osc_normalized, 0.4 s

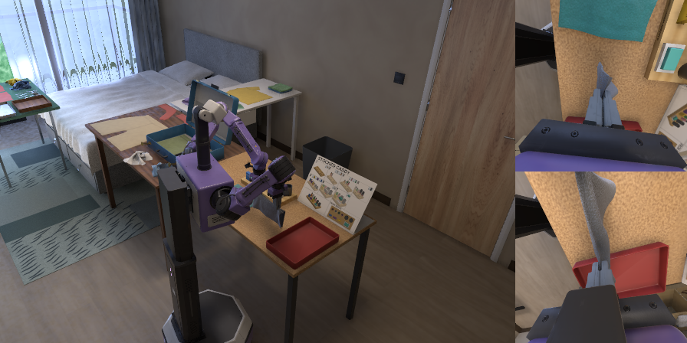R 393 -96 998, 0 0 -100, 99 15 0, 4. L 369 62 998, 0 0 -100, 99 14 0, 6. Base. Camera -468 -1551 2207, 39 77 -51, 89 -45 1

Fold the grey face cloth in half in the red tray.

[-0.001, 0.000, -0.001, -0.001, 0.001, -0.011, 1.00, 0.002, -0.006, 0.000, 0.000, 0.000, 0.000, 0.86, 0.042, -0.004, -0.315]
